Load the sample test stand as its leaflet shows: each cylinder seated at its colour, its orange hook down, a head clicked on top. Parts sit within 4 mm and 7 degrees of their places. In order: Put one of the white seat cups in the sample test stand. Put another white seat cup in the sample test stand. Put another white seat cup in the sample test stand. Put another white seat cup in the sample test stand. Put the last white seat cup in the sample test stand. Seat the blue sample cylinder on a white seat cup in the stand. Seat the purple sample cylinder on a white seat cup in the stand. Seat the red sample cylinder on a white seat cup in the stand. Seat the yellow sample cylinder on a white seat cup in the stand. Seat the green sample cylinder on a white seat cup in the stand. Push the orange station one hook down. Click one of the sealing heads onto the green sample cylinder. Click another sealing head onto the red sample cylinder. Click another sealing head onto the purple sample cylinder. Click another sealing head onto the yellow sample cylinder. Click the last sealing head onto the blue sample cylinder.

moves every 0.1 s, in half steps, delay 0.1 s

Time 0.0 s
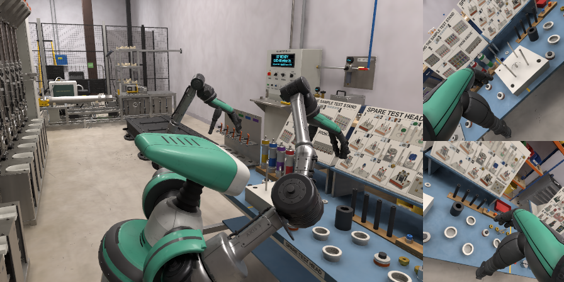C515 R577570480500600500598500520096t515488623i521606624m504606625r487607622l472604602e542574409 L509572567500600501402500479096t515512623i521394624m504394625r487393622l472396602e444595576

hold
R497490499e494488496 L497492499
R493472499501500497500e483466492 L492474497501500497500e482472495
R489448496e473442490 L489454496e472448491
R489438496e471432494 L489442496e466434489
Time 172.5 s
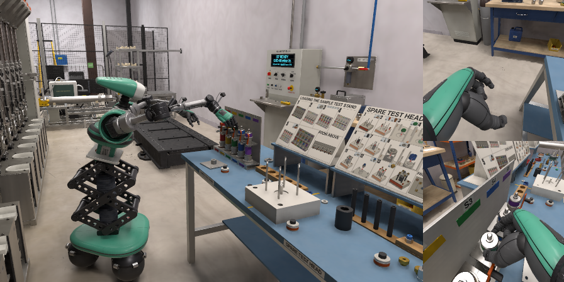C515 R529604731546583530556499417020t515522624i515569626m507545563r490543556l478542550e425572684 L466617823548582469446500416041t515492624i515415626m506457574r490460566l479461559e370584879

R497502499
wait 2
R500504500t502514497i502485496
Rt500505499i500495499
Rt500499500i500501500
R500504500i500501500
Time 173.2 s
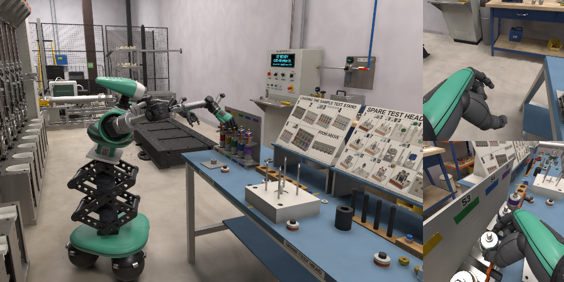C515 R529604730546583530556499417021t516521624i515570626m507545563r490543556l478542550e425572684 L465617823549582469446500416041t515492624i515415626m506457574r490460566l479461559e370584879

Rt499498500i500501500
R498498501t499498500i500502500
R489478496t499494500i500506500m500500502r500499501l500499501
R475454489t499488500i500512500m500500505r500499502l501497503
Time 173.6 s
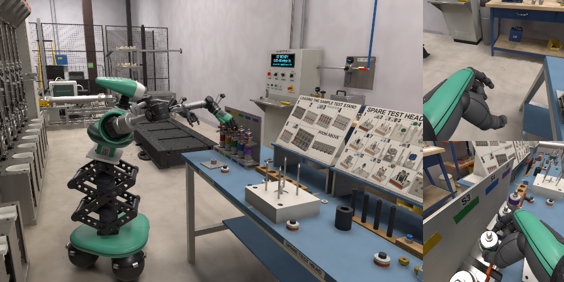C515 R528604730546584530556499417026t516518624i515574626m507545563r490543556l478542551e425572683 L466617823548582469446500416041t515492624i515415626m506457574r490460566l479461559e370584879

R449436475t500491500i500509500m500500506r500498506l500499504
R429436460t500496500i500504500m500500506r500499504l501498504
R445444433503504497500t500501500m500500506r500499507l501499505e455476426
R476456410505506491500m500499505r500499505
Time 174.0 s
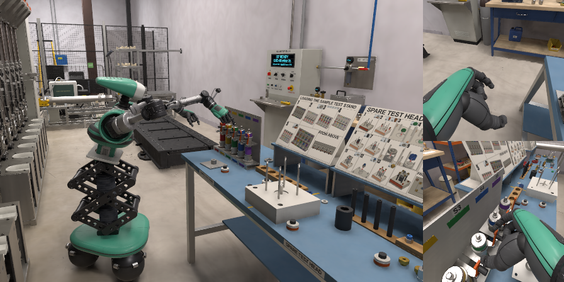C515 R518593725546583530556499417039t515510625i515583626m507544570r490541561l478539555e418567672 L465617823549582469446500416041t515492624i515415626m506457574r490460566l479461559e370584879

R505474392507508490500r500499503l500501503
R519492383508508488500r500500502l500500502
R524502381509510487500r500500501
R523510382509510487500
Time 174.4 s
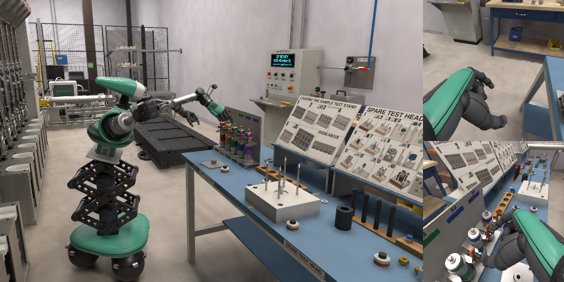C515 R520588703554578531551499414037t515511625i515582626m507543574r490540566l479539559e412570659 L465617823548582469446500416041t515492624i515415626m506457574r490460566l479461559e370584879

R520522385507510486500
R521536387507510486500
R520550394509510485500
R519556403509510487500e473530466
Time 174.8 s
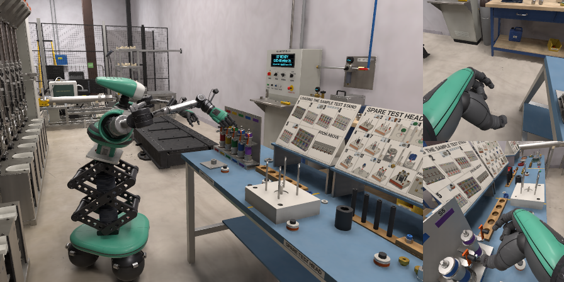C515 R525595678565569532545499411037t515511625i515582626m507543574r490540566l479539559e407577650 L465617823549582469446500416041t515492624i515415626m506457574r490460566l479461559e370584879

R514552425506508489500
R511538447505506491500
R505522472
hold
